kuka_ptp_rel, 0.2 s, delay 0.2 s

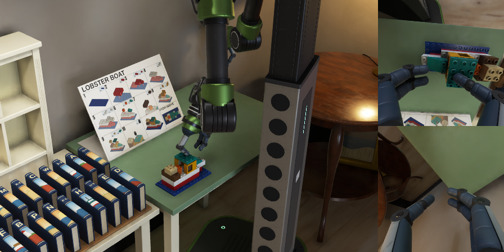R joints 42 9 81 -40 -97 -82, 349 -558 847, 0 0 -100, 79 61 0, 24, tips 0 -21 145, 12 20 147, -12 20 147. L joints -62 -36 117 -30 -108 -50, 171 164 835, 0 0 -100, 33 95 0, 42, tips 0 30 129, 12 -29 130, -12 -29 130. Torso joints 731. Base. Camera -533 1718 1967, 36 -78 -51, -91 -42 1

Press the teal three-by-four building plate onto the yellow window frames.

R: PTP_REL {A1 -0.01, A2 -0.01, A3 0.07, A4 -0.01, A5 -0.05, A6 -0.03}
R: GRIP(24.0)
L: PTP_REL {A1 -0.15, A2 0.26, A3 -1.47, A4 0.23, A5 0.99, A6 0.74}
L: GRIP(42.3)
